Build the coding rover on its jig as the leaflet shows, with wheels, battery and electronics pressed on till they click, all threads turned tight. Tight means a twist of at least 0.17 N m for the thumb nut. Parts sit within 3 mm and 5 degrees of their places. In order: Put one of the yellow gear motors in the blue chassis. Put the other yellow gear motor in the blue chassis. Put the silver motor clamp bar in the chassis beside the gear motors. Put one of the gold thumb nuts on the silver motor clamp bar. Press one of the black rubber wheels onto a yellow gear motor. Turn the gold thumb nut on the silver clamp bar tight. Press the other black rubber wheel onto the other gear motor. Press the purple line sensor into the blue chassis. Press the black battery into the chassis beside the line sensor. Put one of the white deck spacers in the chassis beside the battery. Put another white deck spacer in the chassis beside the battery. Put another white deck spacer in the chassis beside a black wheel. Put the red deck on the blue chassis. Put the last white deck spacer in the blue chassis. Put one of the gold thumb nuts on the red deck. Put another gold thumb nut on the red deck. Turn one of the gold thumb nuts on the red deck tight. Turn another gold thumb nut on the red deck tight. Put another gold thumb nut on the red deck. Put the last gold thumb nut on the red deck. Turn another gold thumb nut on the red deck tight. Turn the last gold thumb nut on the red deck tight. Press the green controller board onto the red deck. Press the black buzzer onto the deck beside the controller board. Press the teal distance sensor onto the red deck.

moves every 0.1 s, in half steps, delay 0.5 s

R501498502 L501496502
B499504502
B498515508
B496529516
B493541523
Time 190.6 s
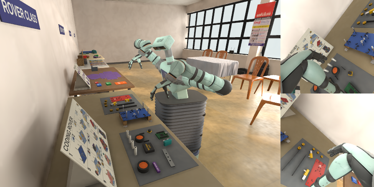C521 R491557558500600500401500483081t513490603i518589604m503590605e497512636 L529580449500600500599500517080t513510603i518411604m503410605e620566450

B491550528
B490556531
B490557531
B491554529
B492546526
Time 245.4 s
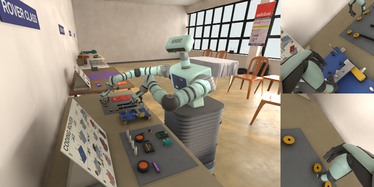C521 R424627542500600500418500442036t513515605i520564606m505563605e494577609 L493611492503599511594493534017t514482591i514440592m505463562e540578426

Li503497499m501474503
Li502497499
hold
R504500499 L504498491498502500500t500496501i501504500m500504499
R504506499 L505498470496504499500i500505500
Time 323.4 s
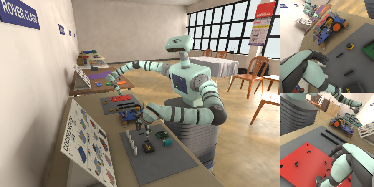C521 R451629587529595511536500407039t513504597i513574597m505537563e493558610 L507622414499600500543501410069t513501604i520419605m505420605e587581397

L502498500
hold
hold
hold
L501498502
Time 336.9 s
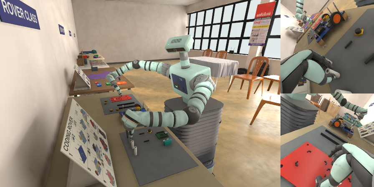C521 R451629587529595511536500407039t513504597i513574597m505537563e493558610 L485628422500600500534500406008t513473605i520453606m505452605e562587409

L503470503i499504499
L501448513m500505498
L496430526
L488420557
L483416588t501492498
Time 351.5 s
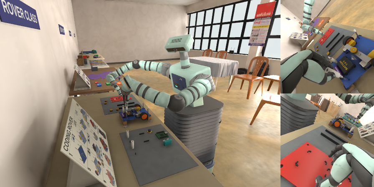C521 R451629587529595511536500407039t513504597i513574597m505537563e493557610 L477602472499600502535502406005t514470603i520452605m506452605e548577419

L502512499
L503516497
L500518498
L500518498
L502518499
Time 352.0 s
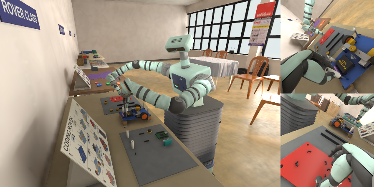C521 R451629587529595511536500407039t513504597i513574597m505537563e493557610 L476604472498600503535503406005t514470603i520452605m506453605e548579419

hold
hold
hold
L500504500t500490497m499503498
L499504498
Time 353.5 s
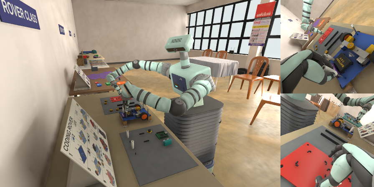C521 R451629587529595511536500407039t513504597i513574597m505537563e493557610 L477608472498600504535504406005t514470604i520451605m505453604e549581419

L500498502
hold
L500498500
L500498498
hold
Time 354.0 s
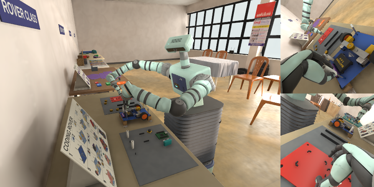C521 R451629587529595511536500407039t513504597i513574597m505537563e493557610 L477609472498600504535504406005t514470604i520451605m505453604e549582419

L505498497
hold
hold
hold
L502490499
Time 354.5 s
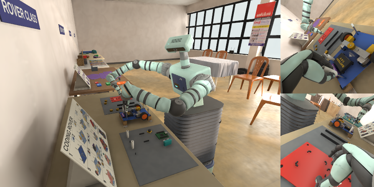C521 R451629587529595511536500407039t513504597i513574597m505537563e493557610 L476609472498600504535504406005t513470604i520451605m505453604e548582419

L502482499
L502470500
L502462500
L504468499
L504476499
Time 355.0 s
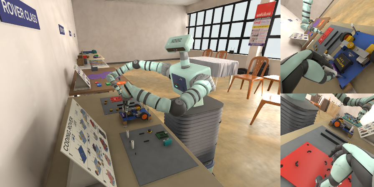C521 R451629587529595511536500407039t513504597i513574597m505537563e493557610 L476609472498600504535504406005t513470604i520451605m505453604e548581419

hold
hold
hold
L504506499499502498500
L506516499497502497500
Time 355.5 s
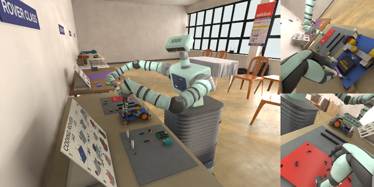C521 R451629587529595511536500407039t513504597i513574597m505537563e493557610 L477602472498600504535504406005t513470604i520451605m505453604e548577419

L506520499495500497500
L506518499495500497500
L502512499
L500506500
L500504502
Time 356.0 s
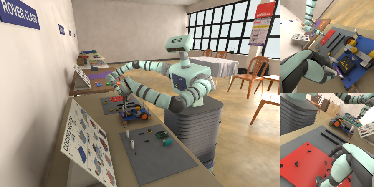C521 R451629587529595511536500407039t513504597i513574597m505537563e493557610 L477602472499600503534503406005t513470604i520451605m505453604e547577419

L500502502
L500500500
hold
L502498499
hold
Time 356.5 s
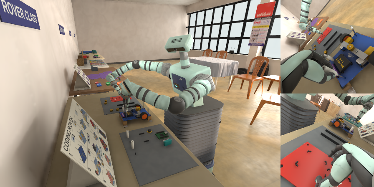C521 R451629587529595511536500407039t513504597i513574597m505537563e493557610 L477607472501600500534500406005t513470604i520451605m505453604e547579420

L505498497
hold
L506498499
hold
hold
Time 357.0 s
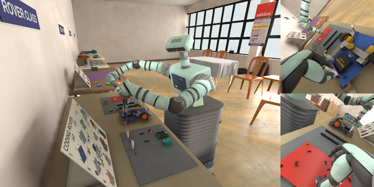C521 R451629587529595511536500407039t513504597i513574597m505537563e493557610 L476607472501600500534500406005t513470604i520451605m505453604e547579420

L504498501
hold
L502498500
hold
L502498500
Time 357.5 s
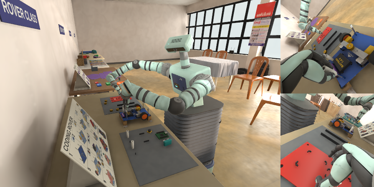C521 R451629587529595511536500407039t513504597i513574597m505537563e493557610 L477608472500600500534500406005t513470604i520451605m504453605e547579420

L500498500
hold
L502496499
L505498497t500490496i499507497m501503499
L505502497
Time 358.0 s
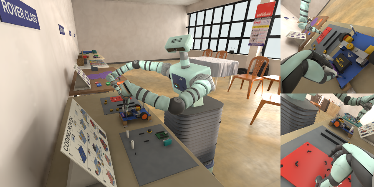C521 R451629587529595511536500407039t513504597i513574597m505537563e493557610 L477608472501600500534500406005t513470604i520451605m504453604e547579420

L504504499
L502506500
L502508499
L504508499
L504508499
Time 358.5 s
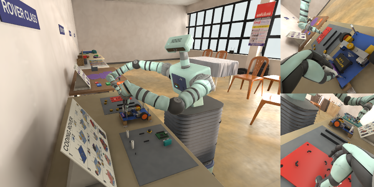C521 R451629587529595511536500407039t513504597i513574597m505537563e493557610 L477608472501600500534500406005t513470604i520452605m505452605e547580420

hold
Lt502490497
hold
hold
L500502498
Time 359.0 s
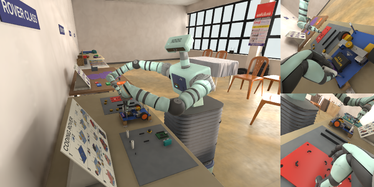C521 R451629587529595511536500407039t513504597i513574597m505537563e493557610 L477611472500600500534500406005t512470604i520452604m506452605e547581420

L499502498
hold
L503502497t503490497i499505499
hold
L507496498
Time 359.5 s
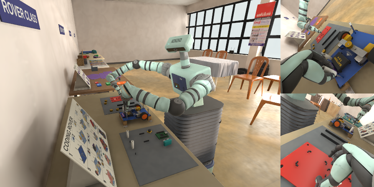C521 R451629587529595511536500407039t513504597i513574597m505537563e493558610 L477611472500600500534500406005t512470604i520453604m506452605e547581420

hold
L506498499i498507497m499505498
L506498501
L506498501
L503498503
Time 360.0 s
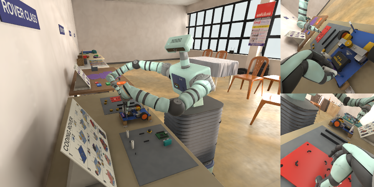C521 R451629587529595511536500407039t513504597i513574597m505537563e493557610 L477612472501600500534500406005t513470604i521451605m506452605e548582420

hold
L501498502
hold
L500498500
hold
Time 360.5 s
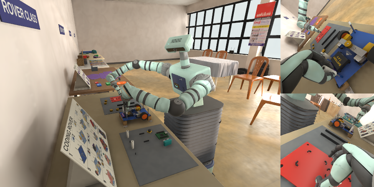C521 R451629587529595511536500407039t513504597i513574597m505537563e493557610 L477612472500600500534500406005t513470604i520452605m505452605e548582420

L503496497
hold
L505498497
hold
L502498499
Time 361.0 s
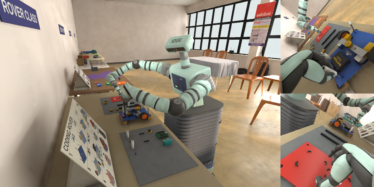C521 R451629587529595511536500407039t513504597i513574597m505537563e493557610 L477612472501600500534500406005t514470604i520452605m505453605e547582421

hold
hold
hold
hold
hold
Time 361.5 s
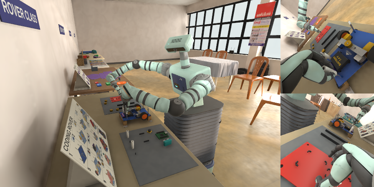C521 R451629587529595511536500407039t513504597i513574597m505537563e493557610 L477612472500600500534500406005t514470604i520452605m505453605e548582420

L504496501
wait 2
L502504499
L502512499
L504524499
L504530499
L502524499
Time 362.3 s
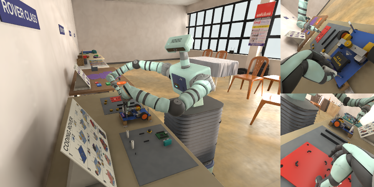C521 R451629587529595511536500407039t513504597i513574597m505537563e493557610 L477612472501600500534500406005t514470604i520452605m505453605e547582420

L502516499t500493498i499505499m500503499
L504506501t500497499i500502499m500501499
L504498501t500501500i500499500m500499500
Lt500501500m500499500
L502492499t500502500i500498500m500498500
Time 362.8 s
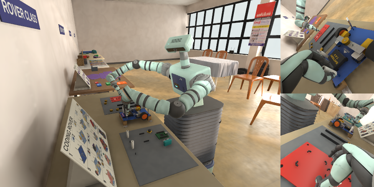C521 R451629587529595511536500407039t513504597i513574597m505537563e493557610 L477618472501600500534500406005t514470604i520452605m505453605e548586421

L502482499t500502500i500497500m500497500
L504470499t500506500i500494500m500492500
L504450499t500510500i500489500m500488500
L501434494t500502500i500498500m500497500
L505440472t500505500i500495500m501495500
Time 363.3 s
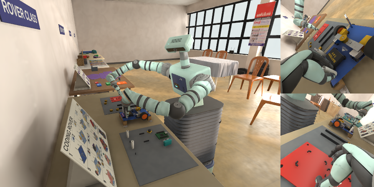C521 R451629587529595511536500407039t513504597i513574597m505537563e493557610 L477620472501600500534500406008t513472604i520450605m505451605e548586421

L509460445
L512496410
L513528386
L515554380
L513564388
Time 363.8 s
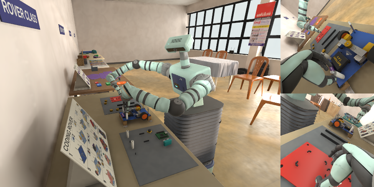C521 R451629587529595511536500407039t513504597i513574597m505537563e493557610 L477608471500600500534500406023t513479604i520443605m505443605e548579419

L510552416
L508532449
L506514477
L503502495
hold
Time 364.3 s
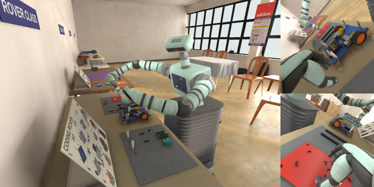C521 R451629587529595511536500407039t513504597i513574597m505537563e493557610 L480614443500600500534500406029t513481604i520440605m506440605e557582412

hold
hold
hold
hold
L501496502
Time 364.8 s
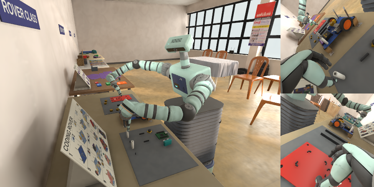C521 R451629587529595511536500407039t513504597i513574597m505537563e493557610 L481621433501600500534500406029t513482604i520440605m506440605e558584411

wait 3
L504504499
L504512499500502502500
L504522501
L504530501500500500500e497510505
L502526499
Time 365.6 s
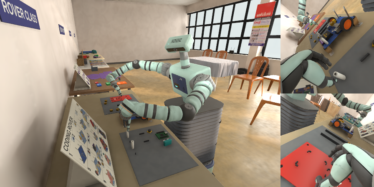C521 R451629587529595511536500407039t513504597i513574597m505537563e493557610 L480621434501600500534500406029t513482604i520440605m506440605e558584411

L502514499t500497500i500502500m500503500
L504504501t500495500i500504500m500505500
hold
L502498500t500496500i500504500m500505500
L502498500t500496500i500504500m500505500
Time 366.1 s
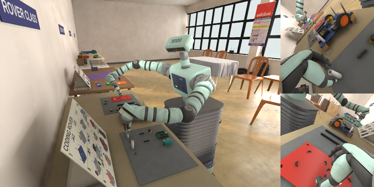C521 R451629587529595511536500407039t513504597i513574597m505537563e493557610 L481627433500600500534500406029t513482604i520440605m506440605e558587412

Li500504500m500505500
Lt500497500i500504500m500505500
Lt500496500i500504500m500505500
Li500504500m500505500
Lt499496500i500504500m500505500
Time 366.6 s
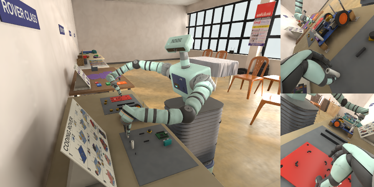C521 R451629587529595511536500407039t513504597i513574597m505537563e493557610 L481628434500600500534500406018t513476604i520445605m506446605e558587412

Lt499501500i500504500m499500500
Lt500498499i499500500m500501499
Lt501493498i499501499m499503498
Lt501487496i499503498m500506497
L502494500t501491497m500504498
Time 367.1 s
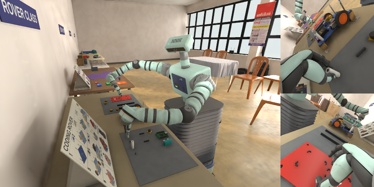C521 R451629587529595511536500407039t513504597i513574597m505537563e493557610 L481628434500600500534500406008t513472605i521450605m506453606e559587412

L502484500i499504499
L503470503t500493498
L507446512
L514426528
L522416561
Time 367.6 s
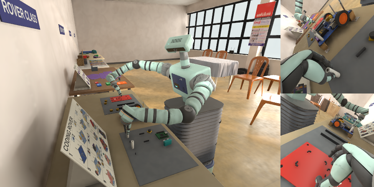C521 R451629587529595511536500407039t513504597i513574597m505537563e493557610 L480628434500600500534500406006t513470604i520451605m505453605e558587412

L533412592t500492497i499505498m499504498
L538416612t500490497m499505498
L542426623t500489497i499506498
L543448626m500505498
L543470626
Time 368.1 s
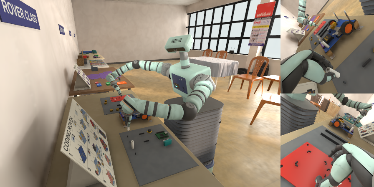C521 R451629587529595511536500407039t513504597i513574597m505537563e493557610 L483613441500600499534499406006t514471604i520450605m506453605e560580409

L541486625
L541494625502498500500
L542498623
L540498615
L532502588
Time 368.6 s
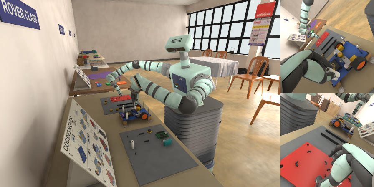C521 R451629587529595511536500407039t513504597i513574597m505537563e493558610 L494597474500600499534499406005t514470604i520451605m505454605e556573411

L523510559
L512516528t499492497i499505498m500504498
L506520508t499494498i499504499
L504512501
L502502499m500503499
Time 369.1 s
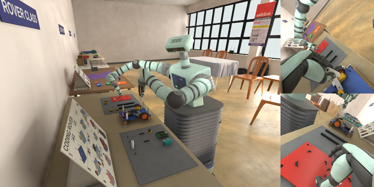C521 R451629587529595511536500407039t513504597i513574597m505537563e493557610 L504597505500600499535499406005t514470604i520451605m505454605e545571421

hold
hold
hold
hold
hold
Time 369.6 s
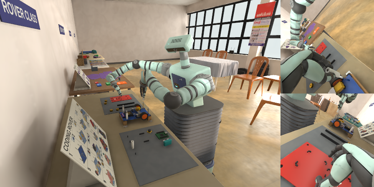C521 R451629587529595511536500407039t513504597i513574597m505537563e493557610 L506601509500600499535500406006t513471604i520451605m505454605e543573423

L503498497
hold
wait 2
L503502497502500500500
L503506495504500501500
L503506495506500501500
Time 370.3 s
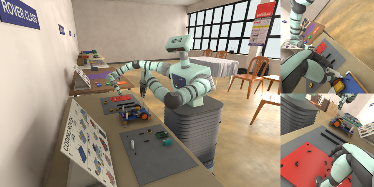C521 R451629587529595511536500407039t513504597i513574597m505537563e493557610 L506601509500600499535500406006t513471604i520451605m506453605e543574423

L503506495
L500506498502500500500
L500506502
L500504502
L500504500
L500508500t499492497m499504498
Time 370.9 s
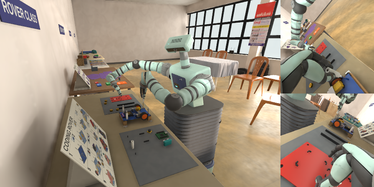C521 R451629587529595511536500407039t513504597i513574597m505537563e493557610 L506603508499600502535503406006t513471604i520451605m506453605e545576421

L502512499t499491497i499505498m499505498
L502516499t500489497
L502516499
L502516499
L502512499t501491497i500504499m500504498
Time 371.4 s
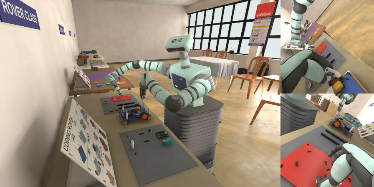C521 R451629587529595511536500407039t513504597i513574597m505537563e493558610 L505604508499600503535503406006t513471604i520451605m506454605e545578422

L502504499t501494498i500503499m500503498
hold
hold
hold
L500500498
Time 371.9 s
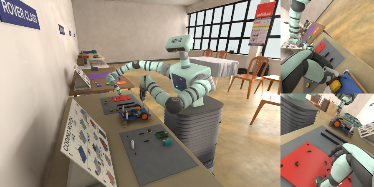C521 R451629587529595511536500407039t513504597i513574597m505537563e493558610 L505608508499600503535503406005t512470604i520451605m505454605e546581422

L500502498
hold
L503498497
L505498497
L505498497
